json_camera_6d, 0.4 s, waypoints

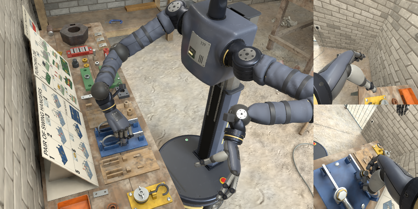R -143 131 1254, -3 72 69, 73 49 -47, 14, tips 17 26 107, 17 67 108, 6 44 74, -10 40 64, -22 40 57. L 158 230 894, -75 64 18, -49 -71 50, 96, tips 15 12 123, 21 -106 124, 4 -106 125, -13 -107 122, -28 -104 102. Base. Camera 1025, 3 -72 -69
{"right": {"position": [-0.143, 0.131, 1.254], "rotation": [0.681, -0.492, 0.542, 0.731, 0.491, -0.473], "gripper": 0.014, "thumb": [0.017, 0.026, 0.107], "index": [0.017, 0.067, 0.108], "middle": [0.006, 0.044, 0.074], "ring": [-0.010, 0.040, 0.064], "little": [-0.022, 0.040, 0.057]}, "left": {"position": [0.158, 0.230, 0.894], "rotation": [-0.448, -0.289, -0.846, -0.490, -0.712, 0.503], "gripper": 0.096, "thumb": [0.015, 0.012, 0.123], "index": [0.021, -0.106, 0.124], "middle": [0.004, -0.106, 0.125], "ring": [-0.013, -0.107, 0.122], "little": [-0.028, -0.104, 0.102]}, "base": [0.000, 0.000, 0.000]}

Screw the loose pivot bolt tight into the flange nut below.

{"right": {"position": [-0.141, 0.131, 1.254], "rotation": [0.079, -0.686, 0.723, 0.996, 0.079, -0.035], "gripper": 0.014, "thumb": [0.017, 0.026, 0.107], "index": [0.017, 0.066, 0.108], "middle": [0.006, 0.044, 0.073], "ring": [-0.010, 0.040, 0.065], "little": [-0.021, 0.039, 0.060]}, "left": {"position": [0.158, 0.230, 0.894], "rotation": [-0.448, -0.289, -0.846, -0.489, -0.713, 0.503], "gripper": 0.096, "thumb": [0.015, 0.012, 0.123], "index": [0.021, -0.106, 0.124], "middle": [0.004, -0.106, 0.125], "ring": [-0.013, -0.107, 0.122], "little": [-0.028, -0.104, 0.102]}, "base": [0.000, 0.000, 0.000]}
